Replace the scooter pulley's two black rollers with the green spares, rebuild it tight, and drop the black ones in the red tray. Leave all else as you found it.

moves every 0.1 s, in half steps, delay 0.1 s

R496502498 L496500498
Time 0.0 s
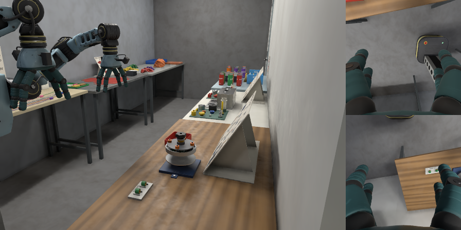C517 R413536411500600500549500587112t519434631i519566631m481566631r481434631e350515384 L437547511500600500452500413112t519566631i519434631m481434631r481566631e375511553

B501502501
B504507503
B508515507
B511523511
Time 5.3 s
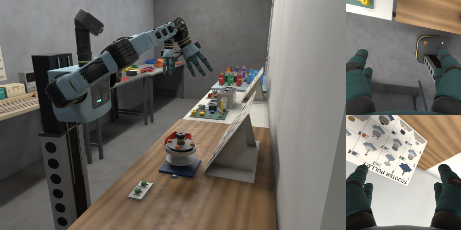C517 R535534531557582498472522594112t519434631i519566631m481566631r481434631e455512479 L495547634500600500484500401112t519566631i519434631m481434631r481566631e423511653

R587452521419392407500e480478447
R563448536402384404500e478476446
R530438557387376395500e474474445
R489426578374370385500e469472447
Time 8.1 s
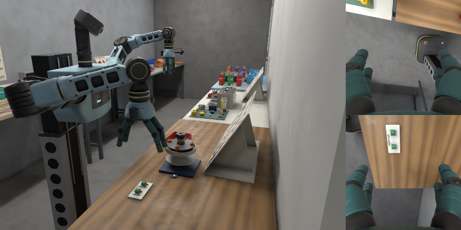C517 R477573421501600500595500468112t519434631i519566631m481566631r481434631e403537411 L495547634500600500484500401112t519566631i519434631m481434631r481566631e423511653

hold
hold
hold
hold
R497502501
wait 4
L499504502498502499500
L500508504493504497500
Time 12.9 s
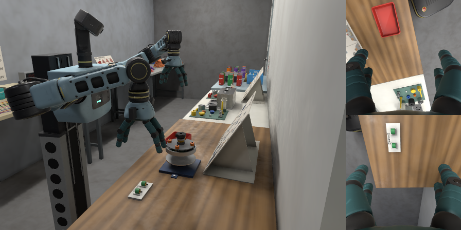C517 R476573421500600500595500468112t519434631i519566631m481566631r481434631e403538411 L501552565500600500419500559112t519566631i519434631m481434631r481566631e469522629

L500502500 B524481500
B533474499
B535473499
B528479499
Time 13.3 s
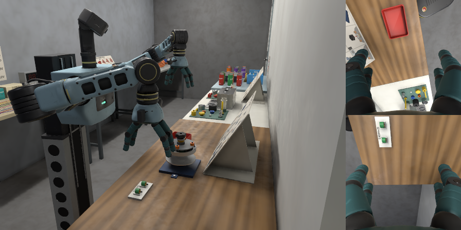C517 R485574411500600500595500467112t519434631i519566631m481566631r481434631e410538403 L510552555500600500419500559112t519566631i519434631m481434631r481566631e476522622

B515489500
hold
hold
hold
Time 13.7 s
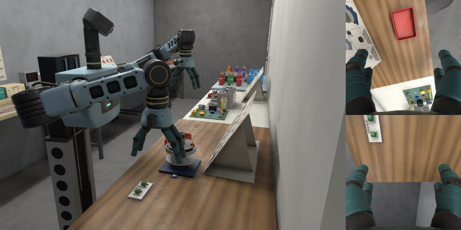C517 R490573406500600500595500467112t519434631i519566631m481566631r481434631e416538396 L515552550500600500419500559112t519566631i519434631m481434631r481566631e483522615

hold
hold
hold
hold
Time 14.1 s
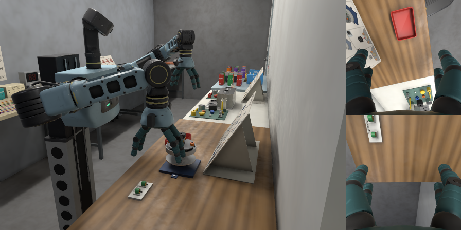C517 R490574406500600500595500467112t519434631i519566631m481566631r481434631e416538397 L515552550499600500419499559112t519566631i519434631m481434631r481566631e483522615

R480496520t500509500i500491500m500491500r500509500 L495496467500506500500t500490500i500510500m500510500r500490500
R462494540t500512500i500488500m500488500r500512500 L494492425500514500500t500488500i500512500m500512500r500488500
R439500565t500511500i500489500m500489500r500511500 L487492381500522500500t500489500i500511500m500511500r500489500
R424514578t500511499i500489499m500490499r500511499 L482496352499528497500t500489500i500511500m500511500r500489500
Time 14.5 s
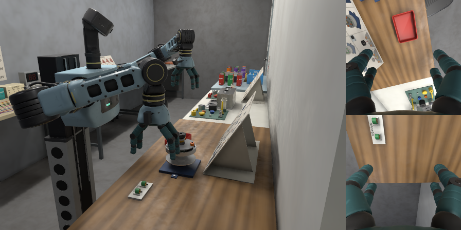C517 R487573410500600500595500467097t519444631i519557632m481557632r481443632e415538396 L515551544499600500422499562096t519556631i519443631m481443631r481557631e484521611

R432534570t500511499i500489500m500489500r500511500 L480504338499530497500t500489500i500511500m500511500r500489500e531478367
R451546552t500511494i500489496m500489496r500511496 L482512334498532499500t500489500i500511500m500511500r500489500e522482357
R473540527t500514486i500488489m500488489r500512489 L482522332498530499500t500489500i500511500m500511500r500489500
R487524514t500516483i500483483m500484484r500516483 L482532334498530499500t500489500i500511500m500511500r500489500
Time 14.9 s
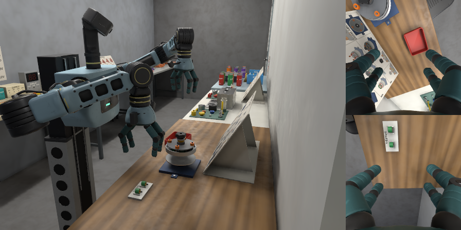C517 R477578420501600499595499467070t519458628i519544630m481544630r481456630e408543396 L512551518499600501433499574071t519543631i519455631m481455631r481545631e490518591

Rt500513486i500486484m500485484r500514484 L482550339497530497500t500489500i500511500m500511500r500489500
Rt500509491i500489488m500489488r500511488 L481568350496528498500t500489500i500511500m500511500r500489500
Rt500508495i500492492m500492491r500509492 L485596371496524498500t500495500i500510500m500510500r500490500
Rt500507498i500492496m500492496r500508496 L487618396496520498500t500496500i500505500m500505500r500495500
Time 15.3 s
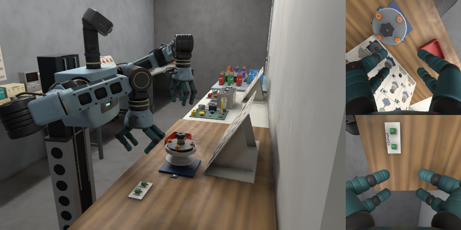C517 R476580421500600500595500467037t519474611i519527612m481527613r481472612e407545396 L509559492499600501446499584045t519529632i519468632m481468632r481532632e490520566

Rt500503499i500493498m500493498r500507498 L492624433497514497500t500496499i500505499m500505499r500495499
Rt500503500i500498499m500497499r500503499 L494614464t500489497i500514496m500514496r500486496
Rt500502499i500498498m500498498r500503498 L497578488t500499500i500502500m500502500r500498500
Rt500505497i500494496m500494496r500506496 Lt500503501
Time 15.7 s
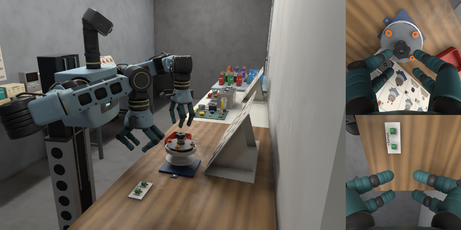C517 R476580421500600500595500467025t519480609i519521609m481521609r481479609e407545396 L508578480500600501453499588028t519522630i519478630m481478630r481522630e489529554

Rt500501499i500497499m500497499r500503499
Rt500499501i500499501m500500501r500500501
hold
hold
L496514498500516500500
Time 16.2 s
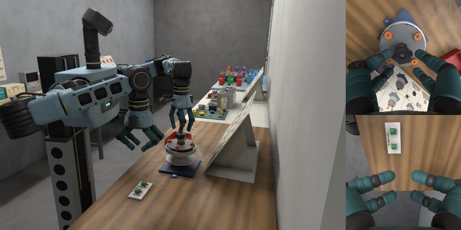C517 R476580421500600500595500467021t519481609i519519609m481519609r481482609e407545396 L508581480500600500453500588036t519526631i519474631m481474631r481526631e490531555

L497526497500528500500
L497536497500528500500
L498538499
L497534501
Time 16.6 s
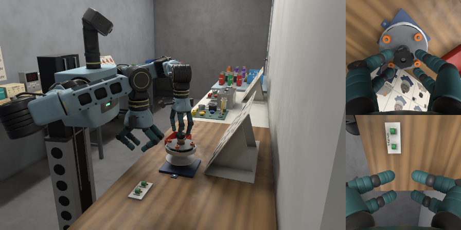C517 R476580421500600500595500467022t519481609i519519609m481519609r481481609e407545396 L508585479500600500464500593036t519527631i519474631m481474631r481526631e490533554

L497526503
L498516504
hold
hold
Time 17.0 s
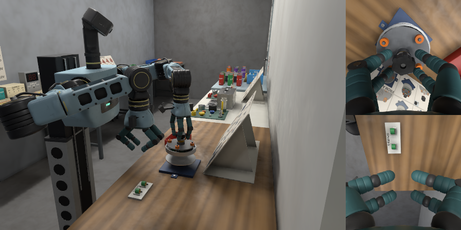C517 R476580421500600500595500467022t519481609i519519609m481519609r481481609e407545396 L508589480500600500465500594036t519527631i519474631m481474631r481526631e491535554

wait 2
L497500501t500494500i500506500m500506500r500494500
L497500501500498500500
Lt500494500i500506500m500506500r500494500
L499500502500488500500t500494500i500506500m500506500r500494500e497490497
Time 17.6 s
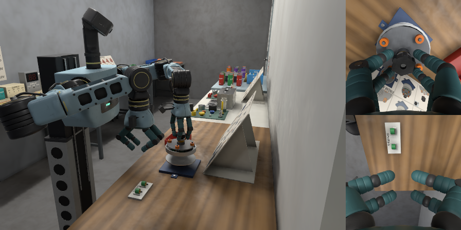C517 R476580421500600500595500467022t519481609i519519609m481519609r481481609e407545396 L508589480500600500465500594029t519522631i519477631m481478631r481522631e491535554

L499500502500448500500t500496499i500507498m500506498r500493498
L499500502500400500500t500492496i500515494m500514494r500484494
L499500502500364500500t500491496i500518493m500515494r500482493
L499500502500348500500t500490496i500521491m500516493r500479491
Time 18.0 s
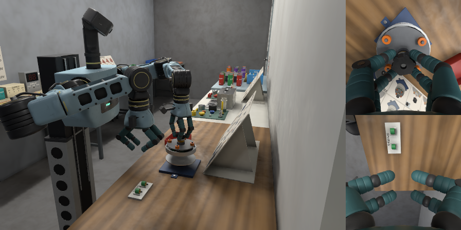C517 R476580421500600500595500467022t519481609i519519609m481519609r481481609e407545396 L508589479500600500444500583019t519516630i519481631m481484630r481520631e490534554

L497500503500342500500t500489496i500524490m500518492r500475489
L497500503500340500500t500489495i500524489r500475488
L497498501500340500500r500475488
L497498501500342500500m500518492r500475488e494480499
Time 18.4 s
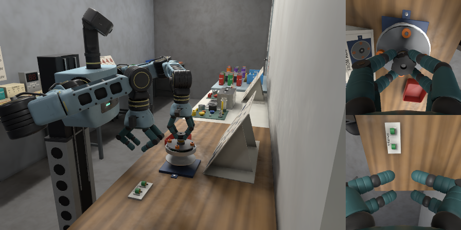C517 R476580421500600500595500467022t519481609i519519609m481519609r481481609e407545396 L508589479499600500401499511017t519514629i519481631m481486629r481519631e490532554

L497498501501342498500
L497498501501342498500
L497498501501340498500
L499498502500340500500
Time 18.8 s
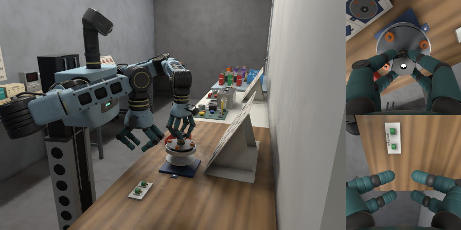C517 R476580421500600500595500467022t519481609i519519609m481519609r481481609e407544396 L508589480500600500429500429016t519514629i519481631m481487629r481519631e489529553

L499498502500340500500
L499498502500342500500e489476495
L499498502501342498500
L499498502501340498500
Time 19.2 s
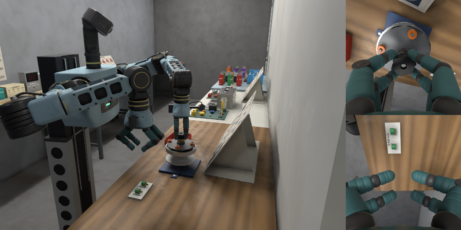C517 R476580421500600500595500467022t519481609i519519609m481519609r481481609e407544396 L508589480499600500511500401016t519514629i519481631m481487629r481519631e488527553

L499498502501340498500
L499498502500340500500
L499498502500342500500
L499498502500342500500
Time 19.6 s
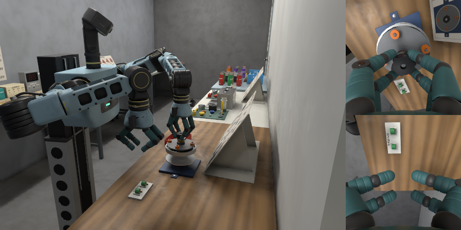C517 R476580421500600500595500467022t519481609i519519609m481519609r481481609e407544396 L508589479500600500585500447016t519514629i519481631m481487629r481519631e486523552

L499498502500342500500t499491497m500517492e479472488
L499498502500340500500
L499498502500340500500e484482491
L499498502502340501500
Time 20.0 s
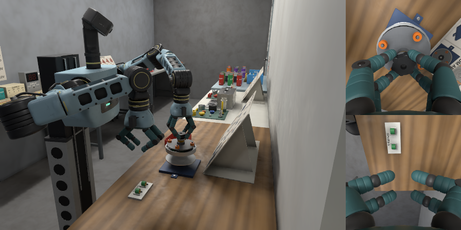C517 R476580421500600500595500467022t519481609i519519609m481519609r481481609e407545396 L508589479500600500595501533017t519514629i519481631m481487629r481519631e483519550

L498498504502342501500
L498498504500350500500
L498498504501390498500i501525488r501476489
hold
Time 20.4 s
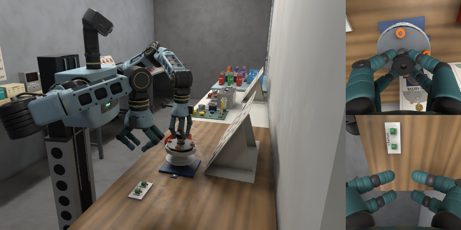C517 R476580421500600500595500467022t519481609i519519609m481519609r481481609e407545396 L508589479500600500534500594017t519514629i519481631m481487629r481519631e481516549

hold
L498498504500494500500
hold
hold
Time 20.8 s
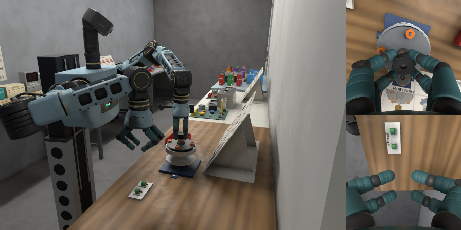C517 R476580421500600500595500467022t519481609i519519609m481519609r481481609e407545396 L508589479500600500508500600016t519514629i519481631m481487629r481519631e480515548

Lt500496498i500513495m500509496r500487495
L498498504500502500500t500499500i500501500m500501500r500501500
L498498504500504500500t500502500i500498500m500498500r500502500
L498500504500512500500t500504500i500496500m500496500r500504500
L497500501500552500500t499509501i500493500m500490501r500507500
L497500501500600500500t499511501i500493500m500488501r500507500
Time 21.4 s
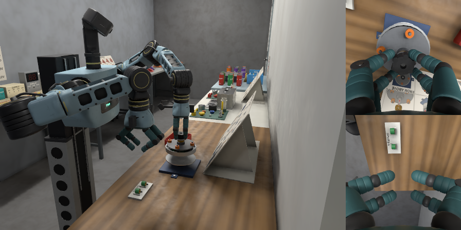C517 R476580421500600500595500467022t519481609i519519609m481519609r481481609e407545396 L508589480500600500510500599022t519516629i519478631m481484630r481522631e480515548

L497502501500638500500t499508501i500496500m500490501r500503500
L499502502498654499500i500499500m500495501
L498502504498658499500i500501500m500499500
L498500504500658500500
